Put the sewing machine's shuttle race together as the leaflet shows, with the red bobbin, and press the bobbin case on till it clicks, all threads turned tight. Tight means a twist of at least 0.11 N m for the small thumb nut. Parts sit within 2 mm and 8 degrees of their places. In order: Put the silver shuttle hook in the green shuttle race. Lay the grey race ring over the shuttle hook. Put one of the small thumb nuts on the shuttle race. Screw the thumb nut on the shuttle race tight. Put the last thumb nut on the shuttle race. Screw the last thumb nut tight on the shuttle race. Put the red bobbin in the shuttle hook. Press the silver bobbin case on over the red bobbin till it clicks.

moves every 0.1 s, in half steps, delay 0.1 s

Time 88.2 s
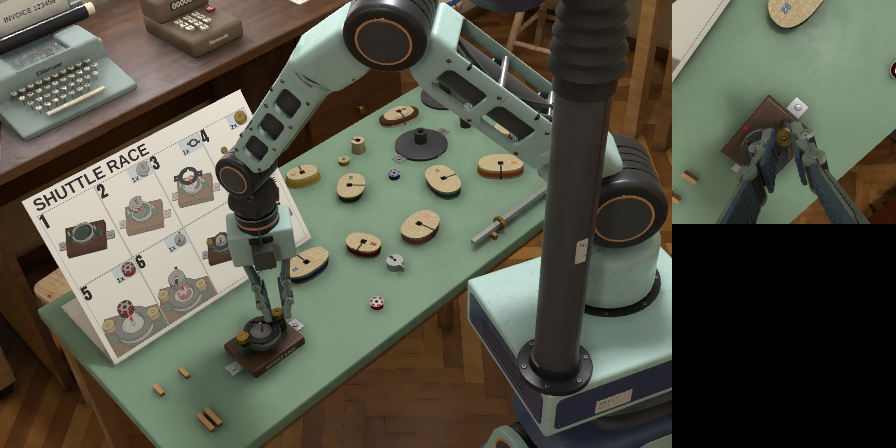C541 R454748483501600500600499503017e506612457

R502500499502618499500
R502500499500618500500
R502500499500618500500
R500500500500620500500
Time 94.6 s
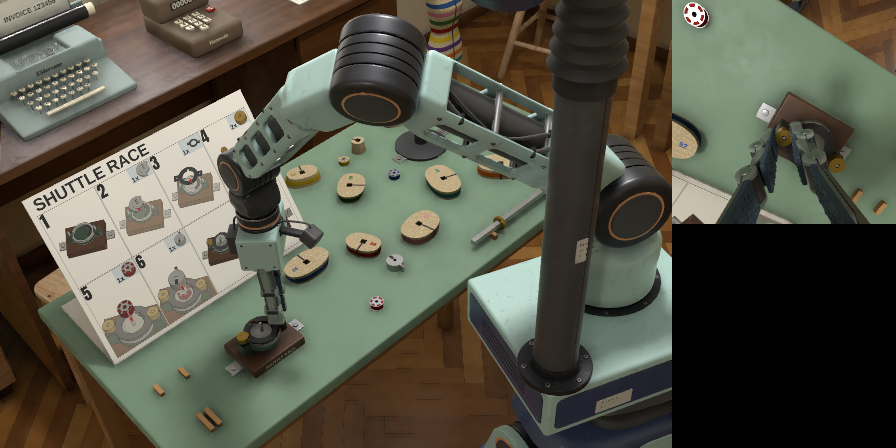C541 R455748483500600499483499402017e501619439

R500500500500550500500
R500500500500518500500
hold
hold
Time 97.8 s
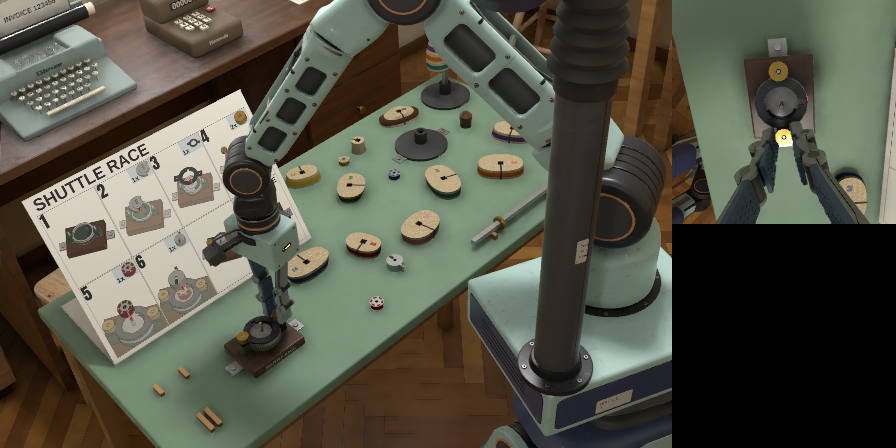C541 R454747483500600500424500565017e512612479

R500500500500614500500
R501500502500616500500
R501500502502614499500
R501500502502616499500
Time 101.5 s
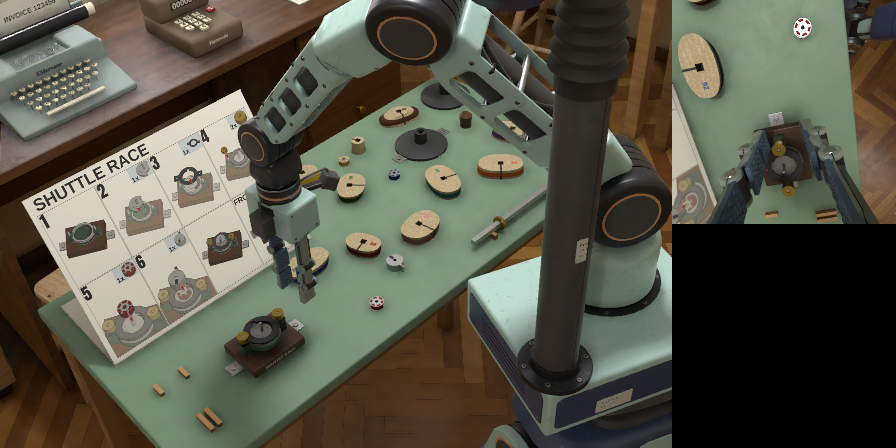C541 R466738487500600499571500430039e514605449

R605514535499498498500
R589526529501498498500
R571536524501496498500e503502526
R546542514e486512525
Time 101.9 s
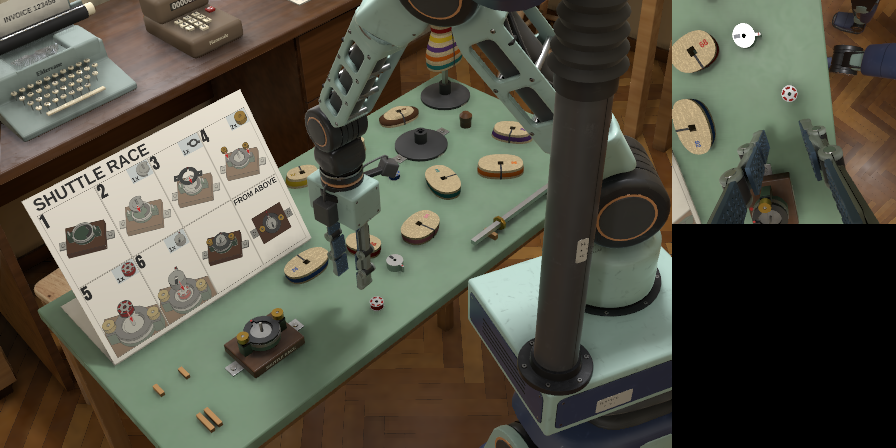C541 R485740494500600499573500431039e521599457

R526544509e478518525
R511534503e478516519
R502522501e486512510
Re493506506
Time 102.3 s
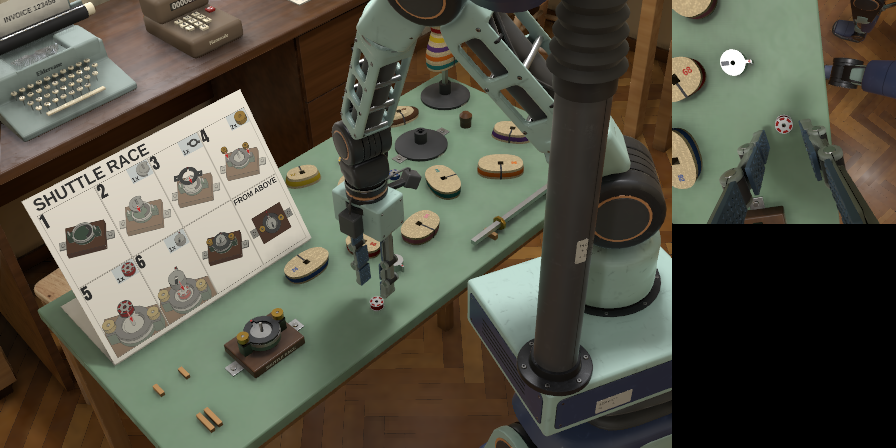C541 R494749497500600500574500432039e518602462

hold
hold
R500500500
R500502500
R500512500
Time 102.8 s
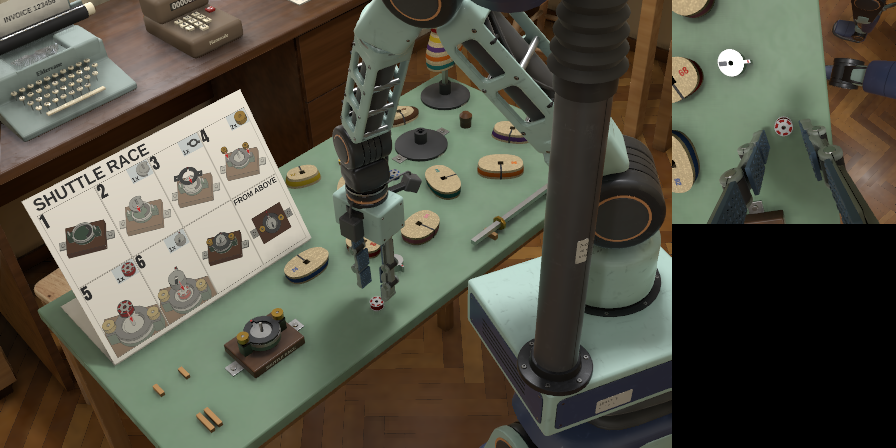C541 R494750497500600500574500432039e517603463

R498522499
R498530501
R500532500
R500524500
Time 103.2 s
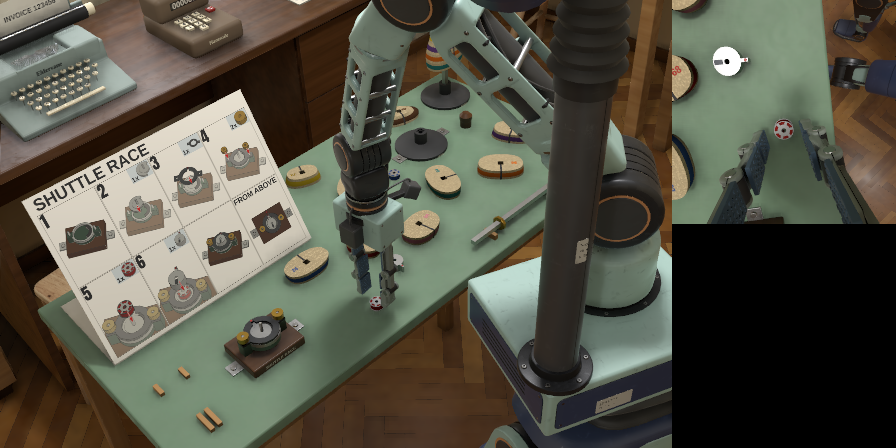C541 R494755497501600500574499432039e514605465

R500516500
hold
hold
hold
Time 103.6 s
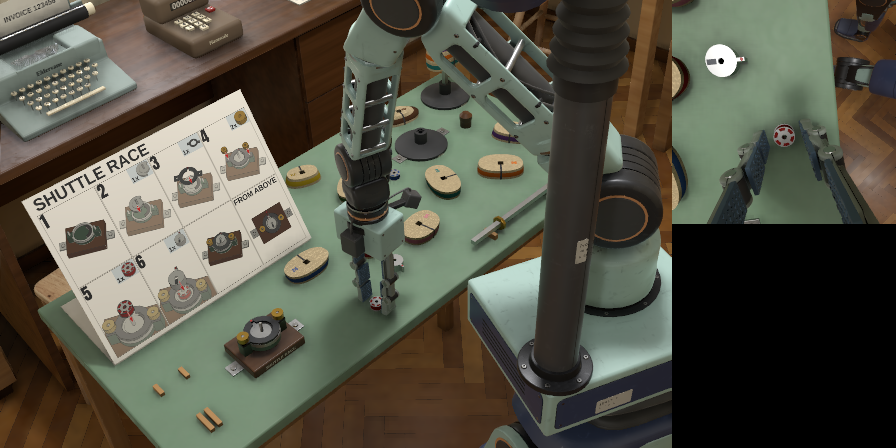C541 R494758497501600500574499432039e512608468

R499500498500500500480
hold
R500500500
hold
hold
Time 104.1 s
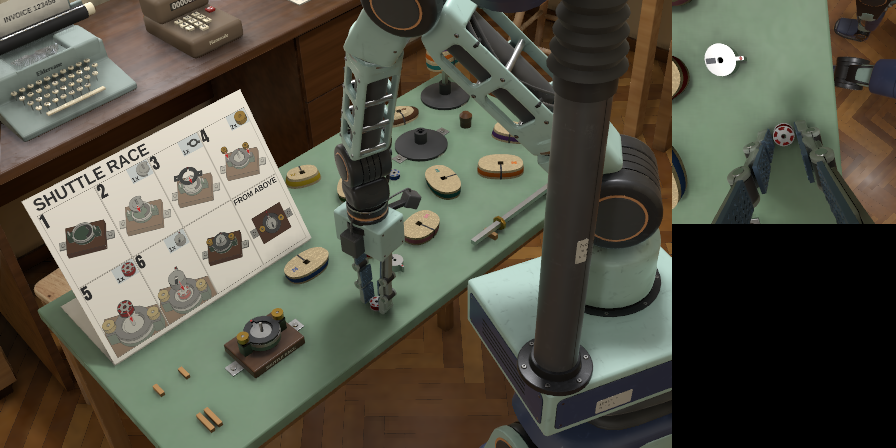C541 R494758497500600500574500432024e512608468

hold
hold
hold
R500490500
R499476498
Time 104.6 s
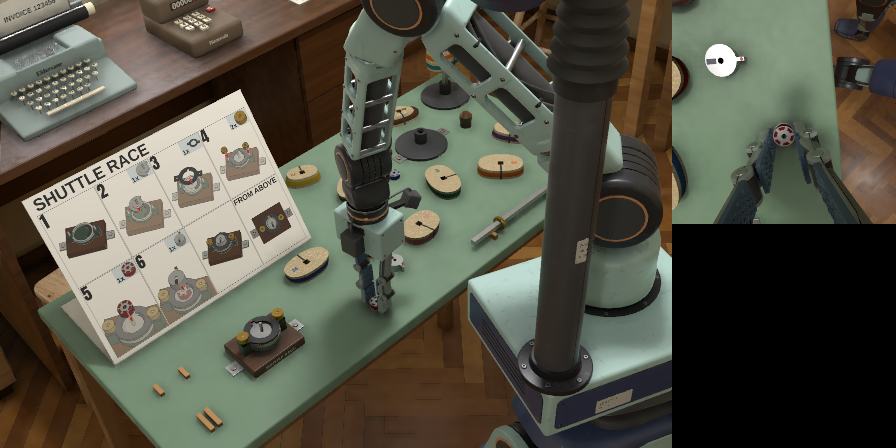C541 R494758497500600500574500432023e512608468

R493454496
R481436493500502500500
R456428483500504500500
R430430472500506500500
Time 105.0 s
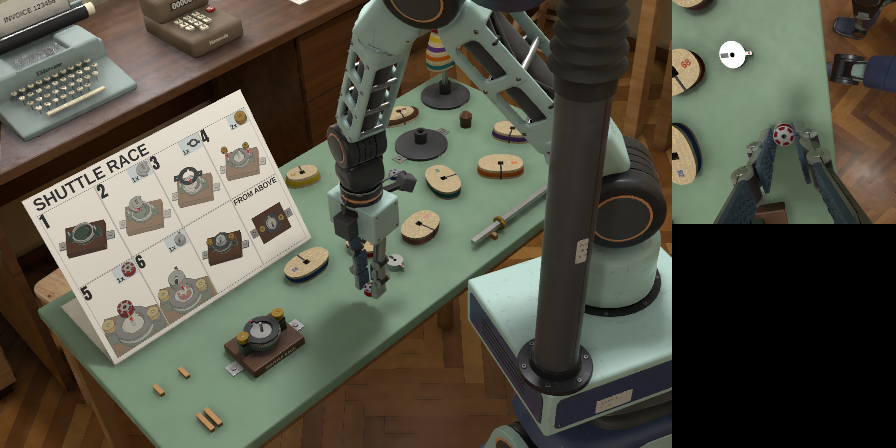C541 R491747495500600500573500432023e517602461

R404440463500506500500
R392456456500506500500
R387470453500506500500
R388480455500506500500e461534459
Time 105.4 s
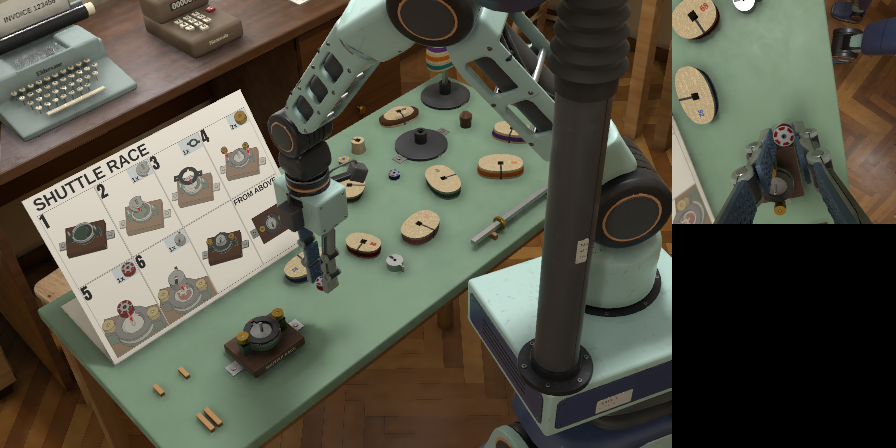C541 R471735487500600500570500428023e518601450

R404490461500506500500
R420500467499506502500
R442516479
R461530486
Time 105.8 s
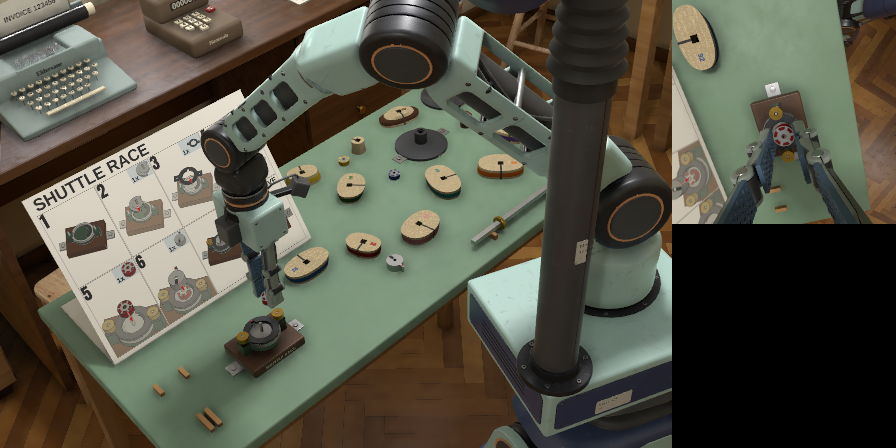C541 R453734480501600500567499426023e510609443

R481534493
R493528498
R500522500
R500518500
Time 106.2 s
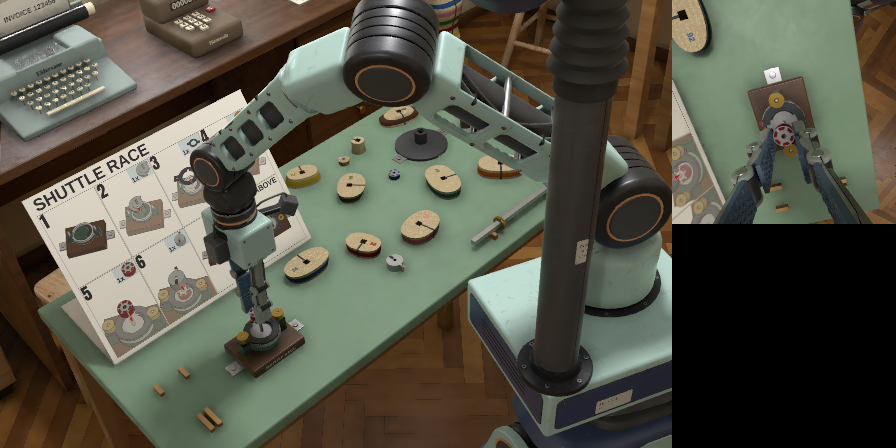C541 R448740477500600499567499425023e505614443

R500510500
hold
hold
R502504501
R504506501
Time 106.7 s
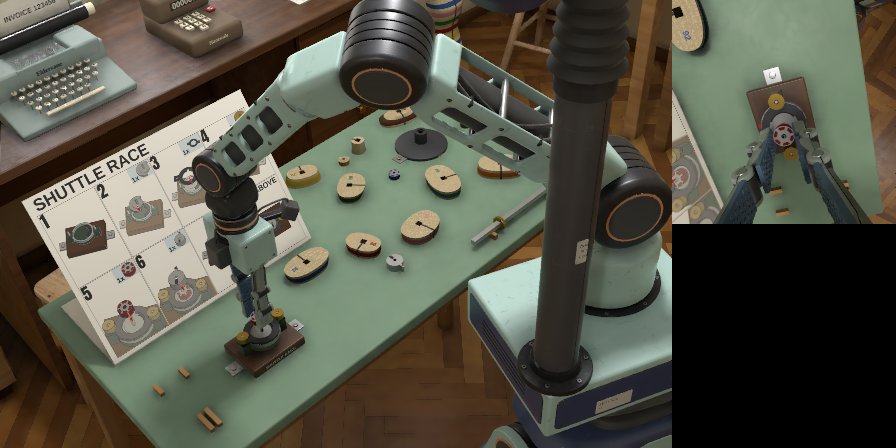C541 R448742477500600499567500425023e504615443

R502510501
R500510500
R500512500
R500514500
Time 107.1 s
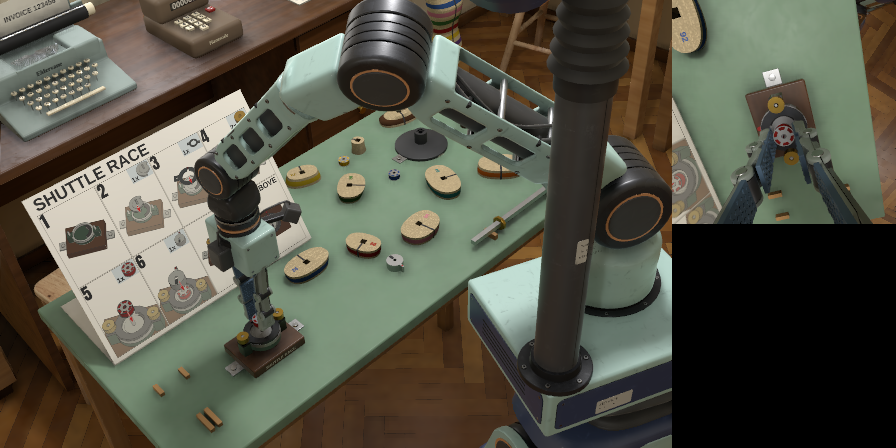C541 R448744478500600499566500425023e504616443

R500516500
R500516500
R500514500
R500508500
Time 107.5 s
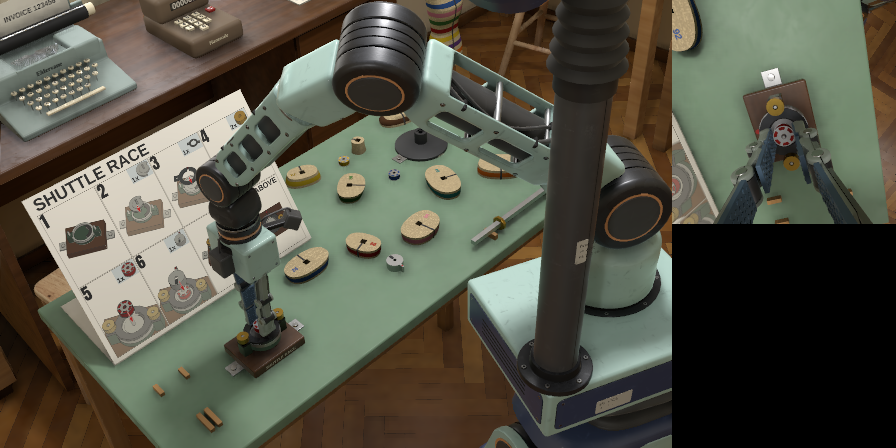C541 R448747478500600499567500425023e502617444

R500504500
hold
hold
R500502500500502500510
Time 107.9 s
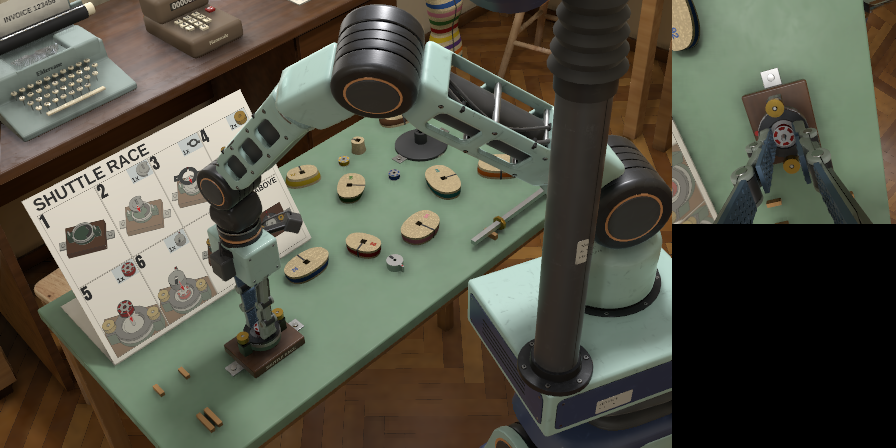C541 R448748478500600499567500425023e502618444

hold
hold
hold
hold
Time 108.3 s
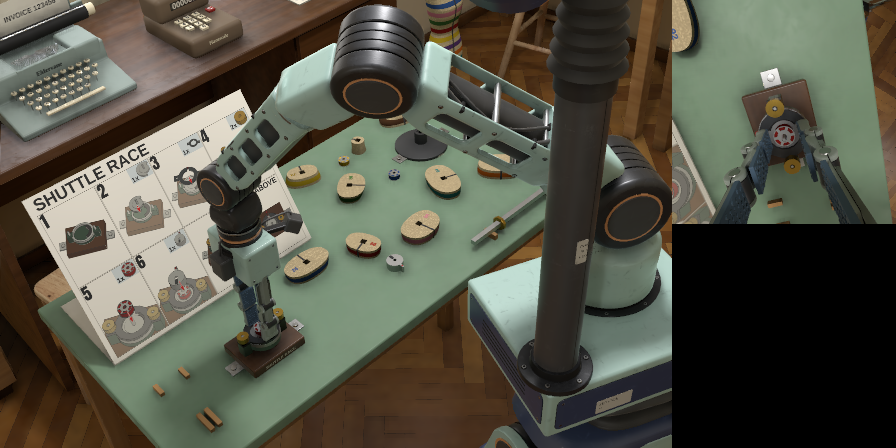C541 R448748478500600500566500425033e501618444

hold
R500492500
R502480501
R505464505
R513456509500500500513
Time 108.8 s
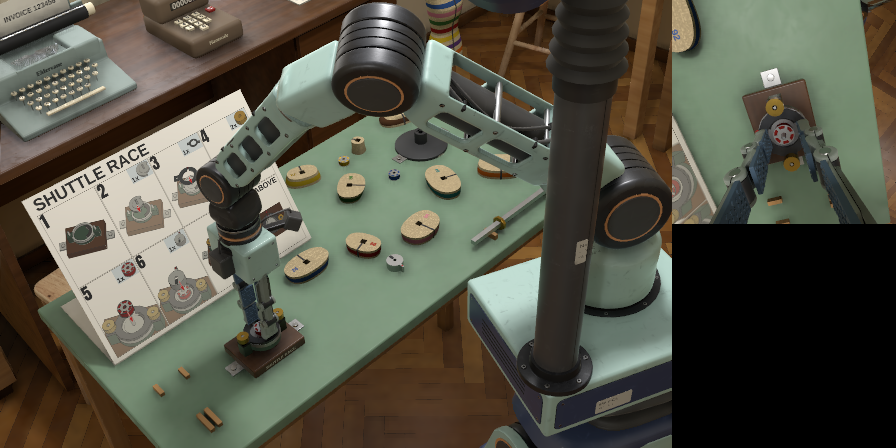C541 R448747478500600499566500425033e502617443

R531460522
R550470538
R572480557
R587488565499502498500
